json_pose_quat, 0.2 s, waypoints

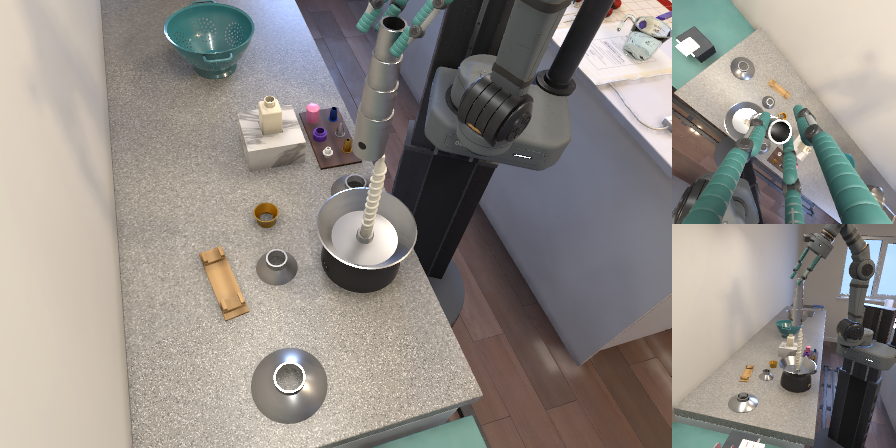R 400 -211 559, 26 -44 -86, 43 -74 51, 43. Base. Camera 978 -176 912, -60 -7 -80, -21 97 8
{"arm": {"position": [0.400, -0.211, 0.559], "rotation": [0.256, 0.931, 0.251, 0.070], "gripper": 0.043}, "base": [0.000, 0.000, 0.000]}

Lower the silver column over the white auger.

{"arm": {"position": [0.392, -0.191, 0.551], "rotation": [0.252, 0.932, 0.252, 0.068], "gripper": 0.040}}
